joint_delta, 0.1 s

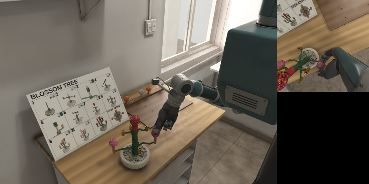R joints 12 20 -51 125 26 -95 126, 322 95 127, -16 77 -61, 45 -49 -74, 31, tips 15 21 125, 24 66 126, 7 67 125, -10 40 63, -21 40 57. Torso joints 816. Camera -97 619 703, 61 -61 -50, -70 -71 1

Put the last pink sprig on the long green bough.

R497499499500496501504502t500499500i500501500m500502500r500500500l500500500
